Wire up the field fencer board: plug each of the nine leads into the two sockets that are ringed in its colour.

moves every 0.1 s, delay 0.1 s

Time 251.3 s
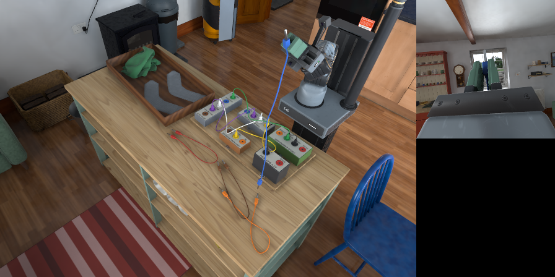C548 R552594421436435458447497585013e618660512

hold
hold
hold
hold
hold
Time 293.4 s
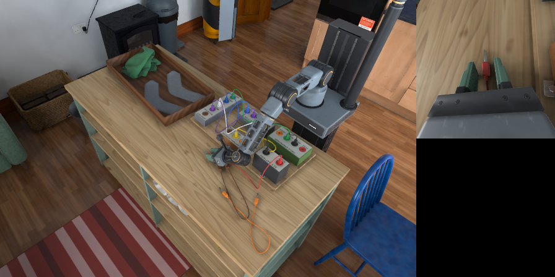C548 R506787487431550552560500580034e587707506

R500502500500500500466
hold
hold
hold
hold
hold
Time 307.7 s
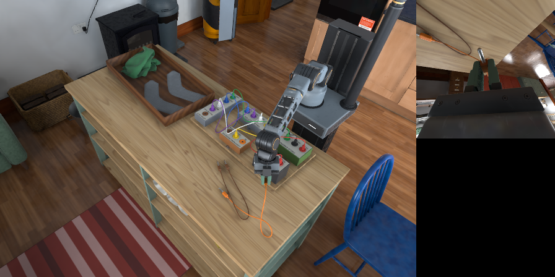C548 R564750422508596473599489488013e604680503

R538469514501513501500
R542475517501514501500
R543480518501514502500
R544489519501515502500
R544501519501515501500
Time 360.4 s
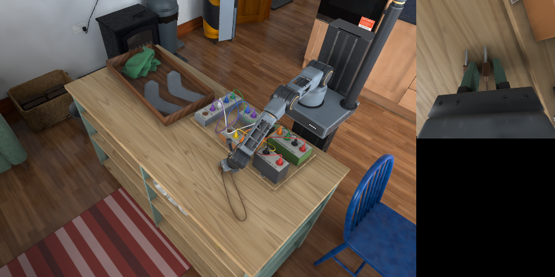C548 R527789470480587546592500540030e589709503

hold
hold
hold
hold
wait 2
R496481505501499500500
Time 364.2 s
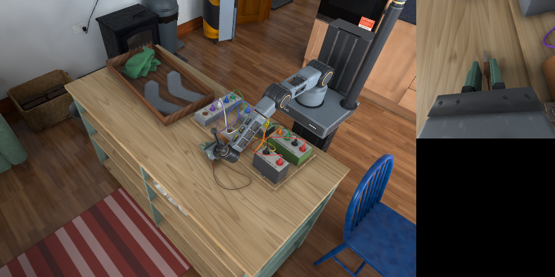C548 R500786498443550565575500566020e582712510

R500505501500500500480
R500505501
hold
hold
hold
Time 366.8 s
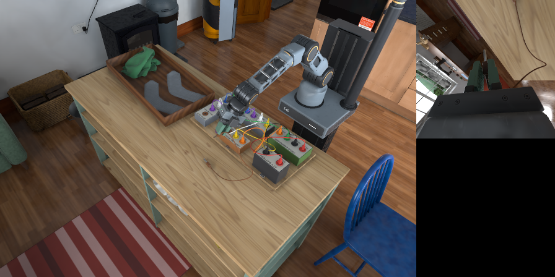C548 R515715457454586477586550512013e601661524

R510466472473504495500
R510464472473505495500
R511463472473505495500
R511461470473505494500
R511460470473504494500
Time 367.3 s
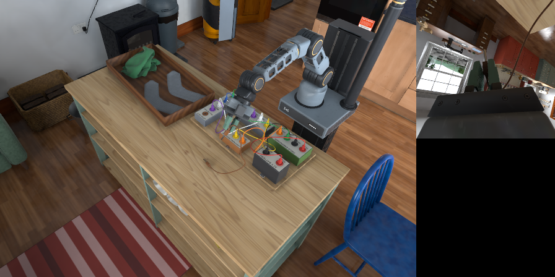C548 R521696442457569442590540481013e605656527

R512458469473504494500
R513457469474504494500
R513455467475504495500
R513453467476503496500
R513453467477501496500
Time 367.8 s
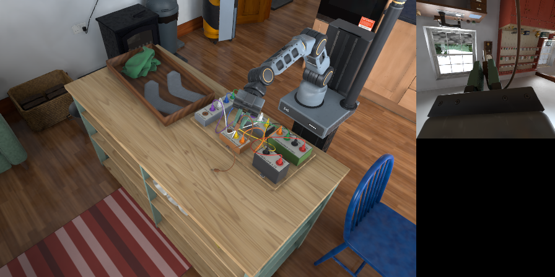C548 R528672424457539418590515460013e608655526

R513453468479500498500
R512456471481499499500
R508467486488499500500
R503482504495500500500
R495504525504501500500
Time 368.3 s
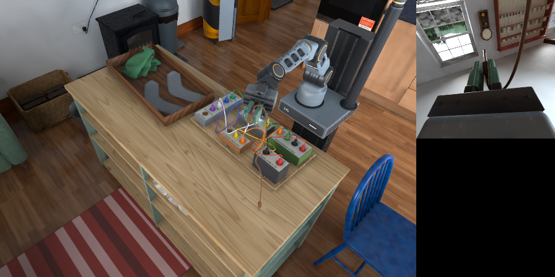C548 R534651411458513410591499458013e608658520

R491521537510502499500
R493519526508501499500
R498508509
hold
R500500500
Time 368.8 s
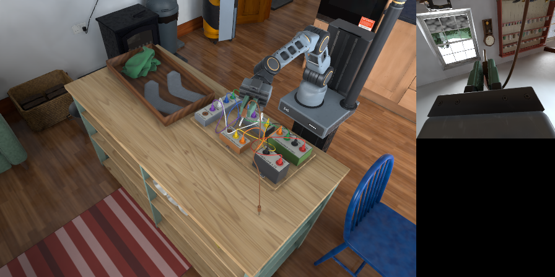C548 R531657422457522412590503456013e611653528

hold
R497505507503500500500
R493518524508500500500
R489529540513500501500
R488532546516498501500
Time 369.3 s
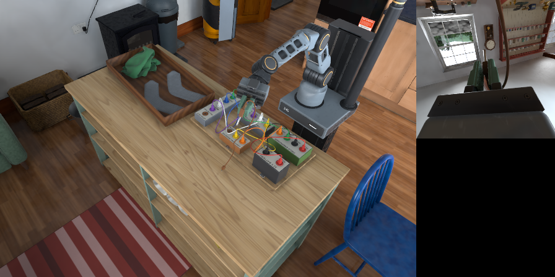C548 R529662429457529414590506457013e611651530

R488534545517496502500
R488535544517495502500
R488535546517494502500
R488533545516493502500
R488533545516492502500
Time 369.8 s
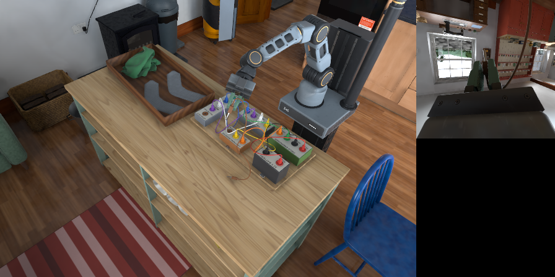C548 R523680454462552423593522469013e612647539

R488534545516491501500
R489533545516490500500
R489533546515488500500
R489532545514488500500
R489533545513488499500
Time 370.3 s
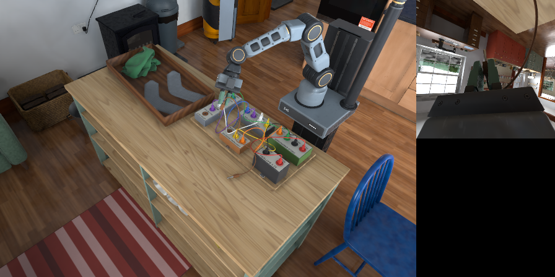C548 R517698479475571434596529495013e607648545

R489533545512488497500
R489532545510488496500
R490531545509488496500
R490532545508489496500
R489532545507490496500
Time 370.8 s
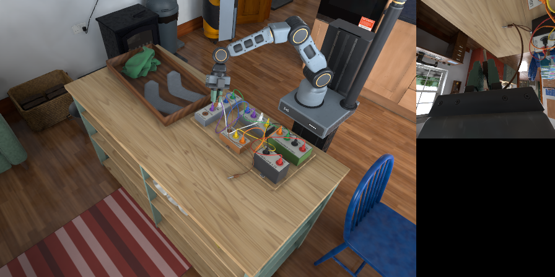C548 R511715503493584446595522522013e596654549

R489531544506490495500
R489531545505491495500
R489531545503494495500
R489532545502496495500
R489531544502497496500
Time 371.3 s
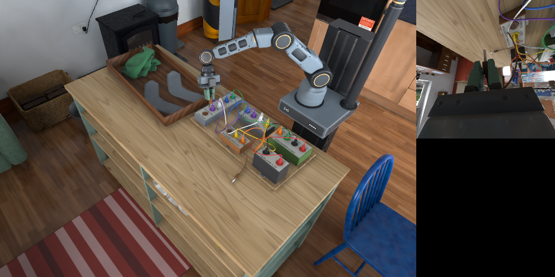C548 R505732528509588453592511538013e584664556

R488533543501498496500
R489536540501500496500
R491538533501502496500
R494539522500502496500
R497535512500502496500
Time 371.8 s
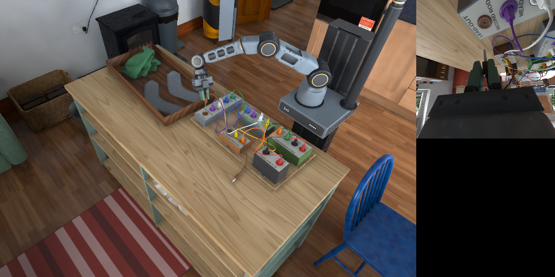C548 R500751548516587454592503539013e573679565

R499525506
R500514503500501499500
R500505501
hold
R500500500
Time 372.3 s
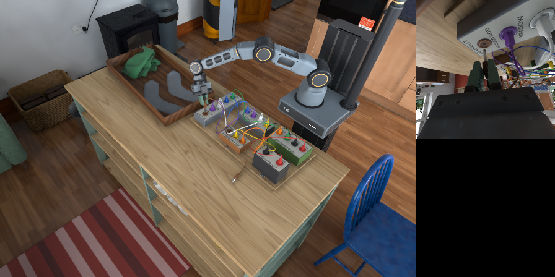C548 R499761551518587454593500537013e569687567

R500500500
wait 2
R501503500
R502507500499500499500
R502509500
R501508500
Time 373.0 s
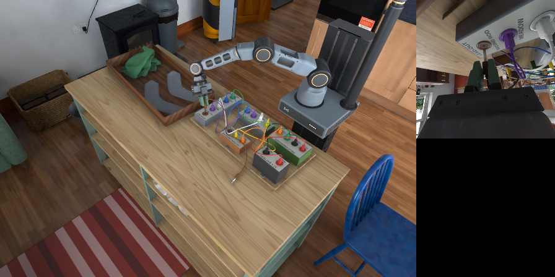C548 R500763551519586453593500537013e569688567

R500509500
R500511500
hold
R500503500
hold
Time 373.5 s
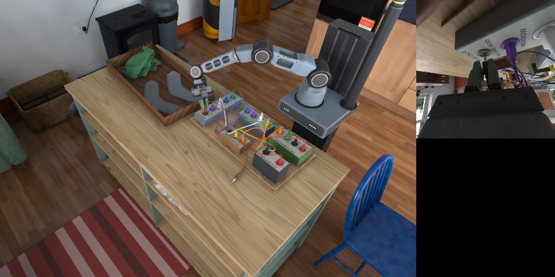C548 R500767551519586453593500537013e568691567

hold
R500511500
R500522500
R500524500
R500521500
R500515500
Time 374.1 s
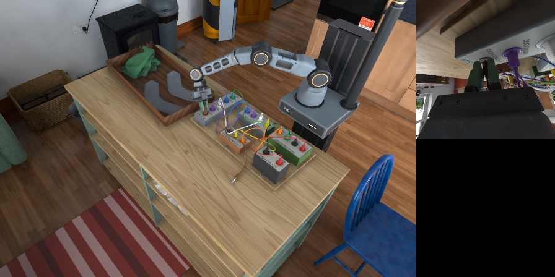C548 R500772551519586452593500537013e567694567

R501514500
R501509500
R501504500
R501503500
hold
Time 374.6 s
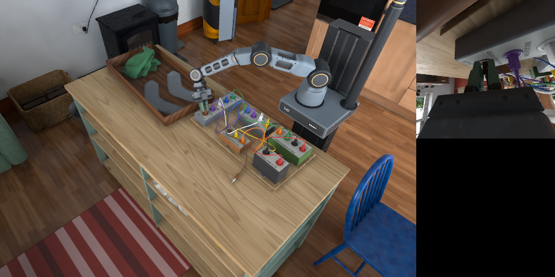C548 R500772551519585452593500537013e567694567

hold
R501501500
R501499500
hold
R500499500501499500517
hold
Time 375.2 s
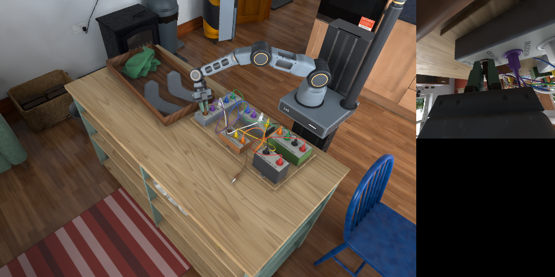C548 R500772551519586453593500537013e567693567

hold
hold
hold
hold
hold
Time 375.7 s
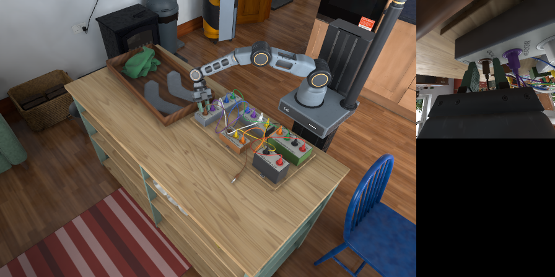C548 R500772551519586453593500538030e567694567

hold
R500478504500499501504
R501458505501495502500
R511458492503488506500
R522474473504481509500
R528483460505476511500
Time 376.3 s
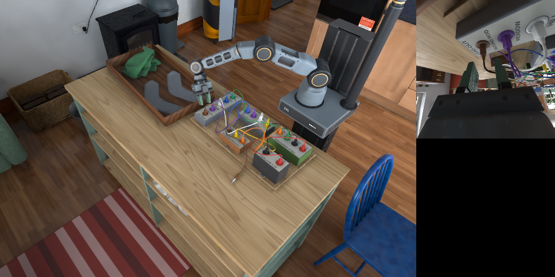C548 R501759551519588456589503545034e570684566

R529488456505474512500
R527492454505473512500
R525494453506473512500
R523497452506473513500
R522500451505473513500
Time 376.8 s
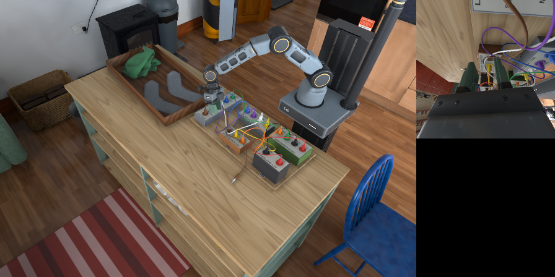C548 R516753527515595474556513582034e583666551

R520504451505474512500
R518506451505475512500
R517509449505475512500
R515512449505475512500
R513514450505476511500
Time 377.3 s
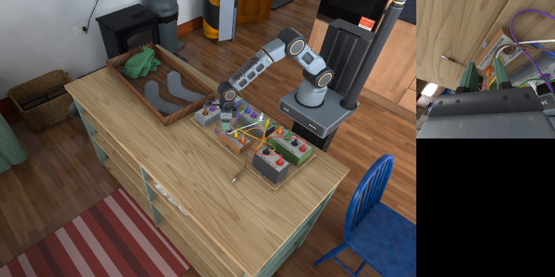C548 R526755501501599488507511599034e592661537

R513516450504477511500
R512517450504477511500
R512518449504477511500
R511518449504478510500
R511518452504480510500
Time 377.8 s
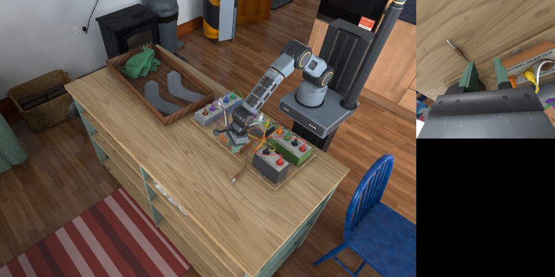C548 R533764473484599494462499592034e595667521

R509521461503484508500
R506523472502489506500
R503519483501493503500
R502511490500496502500
R501504496
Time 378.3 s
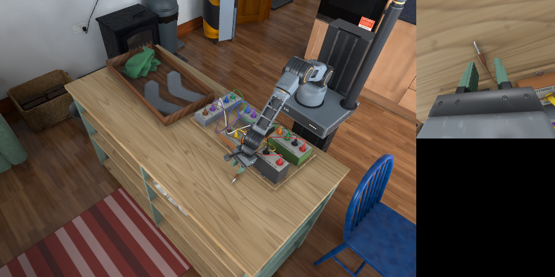C548 R537775454473596494439488579034e597678509

R500501499
hold
hold
hold
R501515501500504500491
R501528501500507500500
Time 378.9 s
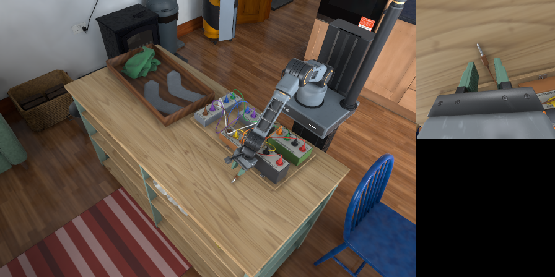C548 R538777453472596493439488578034e597679509

R500529500500505500500
R500520500
R500512501
R500508500
R500504500
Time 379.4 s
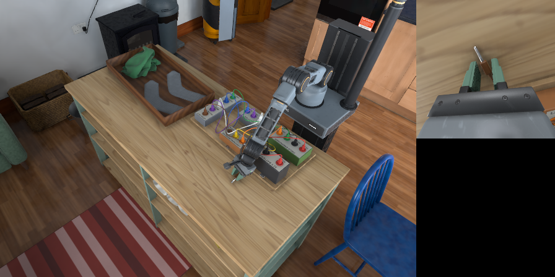C548 R538788454472596495444487582025e595686506

hold
R500500500
R500500500500500500475
hold
hold
hold
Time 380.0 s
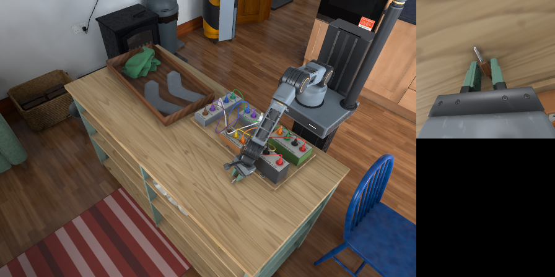C548 R538789454472596495444487582018e595687505

hold
hold
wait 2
R495481505500504499500
R489465512500509499500
R478472523499516498500
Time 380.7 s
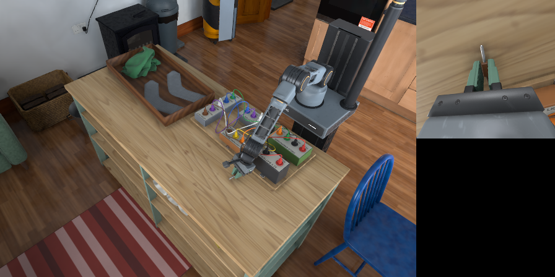C548 R536784455472596496447488584013e595685506

R469491532499523498500
R464501535498526498500
R463501535498526499500
R463500534497527500500
R463500532497527500500
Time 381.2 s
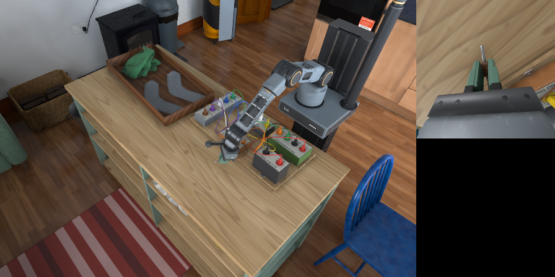C548 R519779472475597505487492599013e588684514

R461499532496526501500
R461502530496525502500
R469517523497519502500
R479530514498513502500
R490524506499506502500
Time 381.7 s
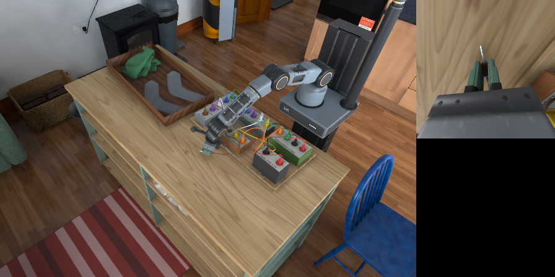C548 R501784487477597509530499595013e578694521

R497510502500502501510
R500502500500500500507
hold
hold
hold
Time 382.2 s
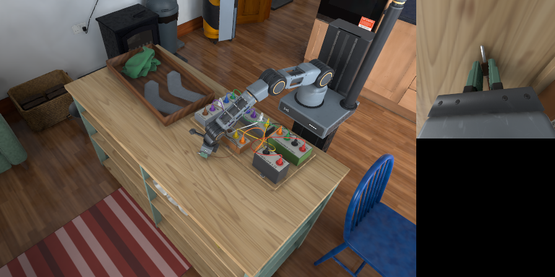C548 R499789488476597509534499594019e576701521

hold
R500499500500500502500
R500498500504500511500
R501496500507500520500
R502496499509500524500
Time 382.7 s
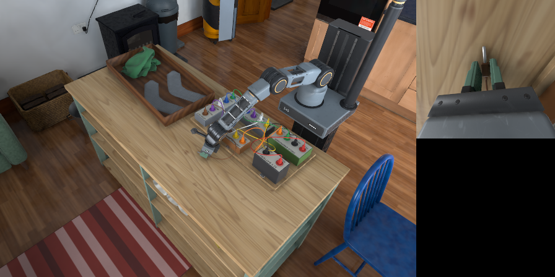C548 R499789488466593513534499594020e577698520

R501496499509500524500
R501497499508500524500
R501496499508500525500
R500497499508500523500
R499498499507500519500
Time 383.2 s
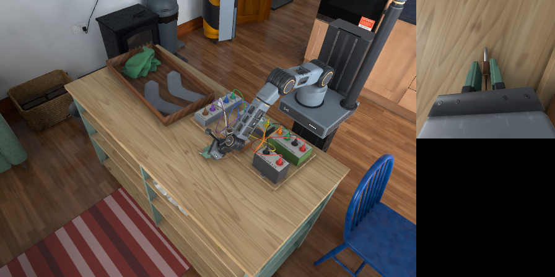C548 R500787488429566526534499594020e583694514

R500498500504500514500
R500498500502500508500
R500499500501500504500
hold
hold
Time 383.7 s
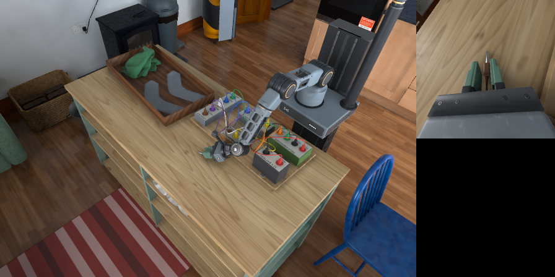C548 R500786487419550529534500594020e584698510

R500504501501500500500
R500506500501500500480
R500505500
hold
hold
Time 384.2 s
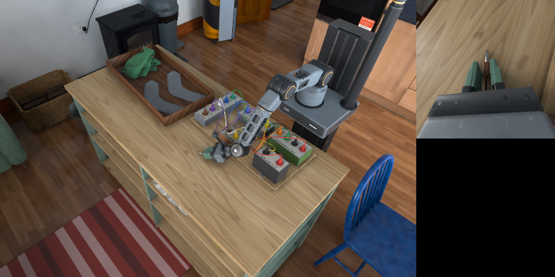C548 R500787487418550529534500594017e584700510

hold
hold
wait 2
R500478501500500499500
R500455502499500498500
R500443504498500495500
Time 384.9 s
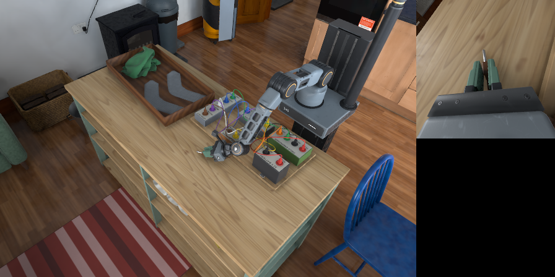C548 R500781487419550529533500594013e585697510

R501446507498500493500
R501446508497500491500
R502446509496500489500
R503447510496500488500
R504447510496500488500
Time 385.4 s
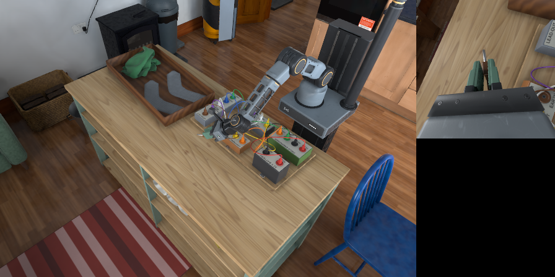C548 R501752491428564525533500594013e591673520

R505448511496500487500
R506448511496500486500
R508448512495500484500
R510449512494500482500
R513453514494500480500
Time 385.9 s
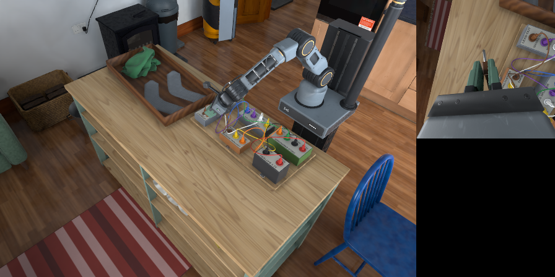C548 R504724497447583519533500594013e598658531

R516458515493500477500
R519472516492500474500
R521490516491500473500
R522513516491500473500
R523530516492499474500
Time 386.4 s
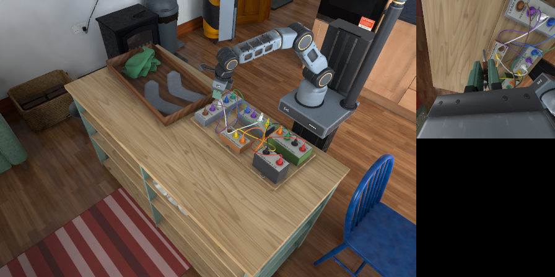C548 R514709505488599504532500595013e597656539

R522543516493499475500
R519550514493500477500
R516553512494500480500
R514552511494500482500
R513552511495500484500
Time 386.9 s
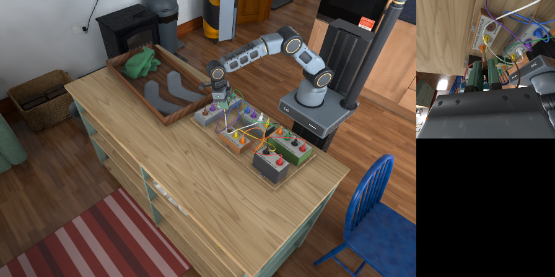C548 R524733512529595491531500595013e589662542

R511551510495500486500
R507547507497500490500
R504542504498500495500
R501528501499500498500
R501517501
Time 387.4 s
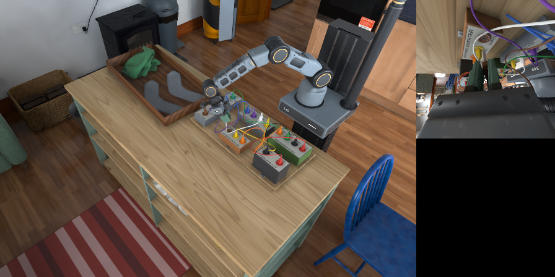C548 R529758516547587485531500595013e578674543

R500507501
R500503500
hold
hold
hold
R501503500501500498500
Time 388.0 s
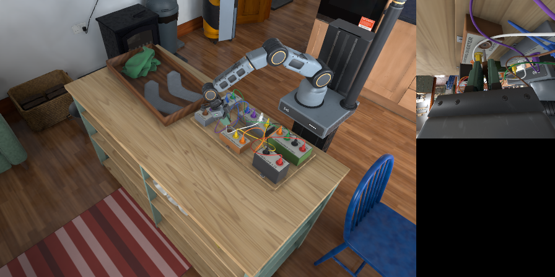C548 R529761516547587484531500595013e577676543

R502507500502500497500
R502509500
R501508500
R500509500
R500510500
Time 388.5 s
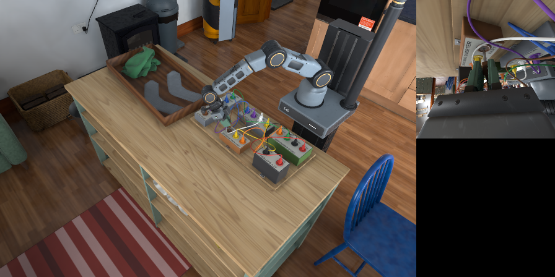C548 R529764516550586486531498595013e575679542

R500507500
R500503500
hold
hold
R500512500
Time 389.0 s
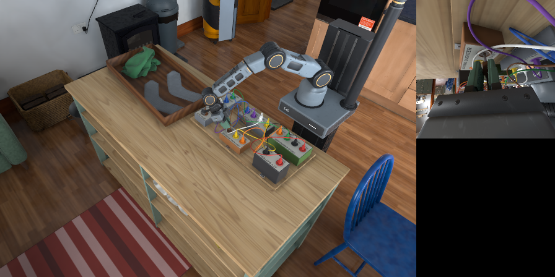C548 R529767516550586486531498595013e575680542

R500522500
R500524500
R500520500
R500515500
R500514500
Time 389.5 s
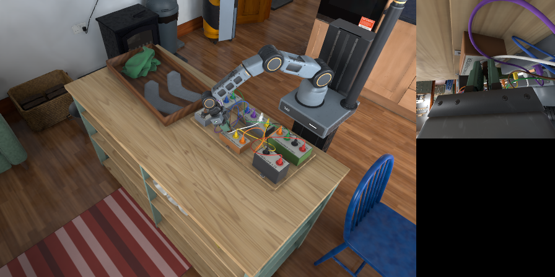C548 R529772517551585485531498595013e573684542

R500509500
R500504500
R500503500
hold
R500503500
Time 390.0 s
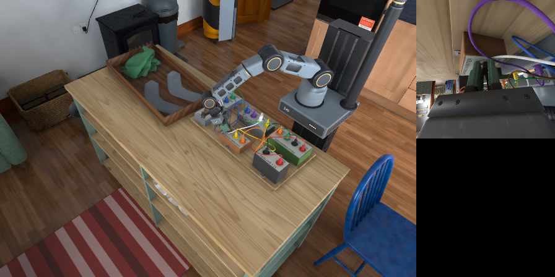C548 R529773517550585486531498595013e573684542

hold
hold
R500500500
R500498500
hold
R500499500501500500517
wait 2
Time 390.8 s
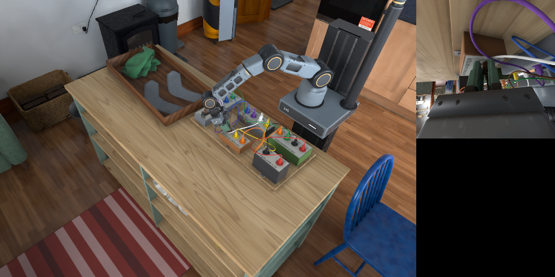C548 R529772516550586486531497595013e573683542

R500499500500500500500
hold
hold
hold
hold
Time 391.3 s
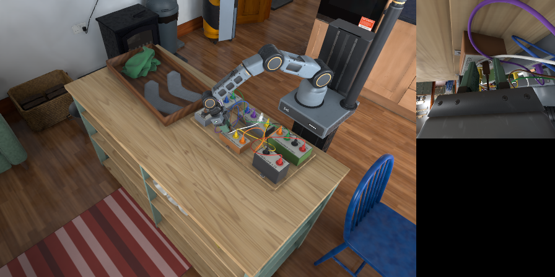C548 R529772516550586486531497595030e573683542

R494481502500500500504
R490461503
R491452502500500501500
R494453501500500502500
R493453499499500504500
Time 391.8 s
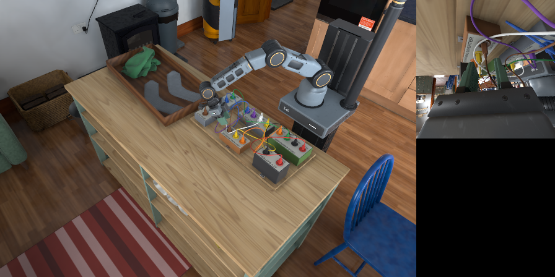C548 R526757517549586486531498595034e576678543

R490453498499499508500
R488457495498499514500
R486460492497498520500
R484459490497498523500
R484458489497498524500
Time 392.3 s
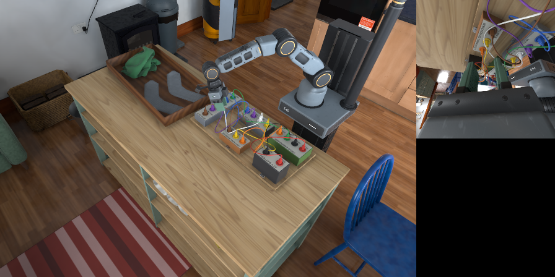C548 R520733515526595484528509596034e585665545

R484456489497498523500
R486459491497498520500
R490473494498499513500
hold
hold
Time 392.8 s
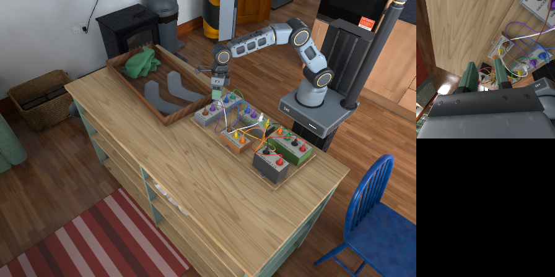C548 R513714510494598480520521596034e596655546

hold
hold
hold
hold
hold
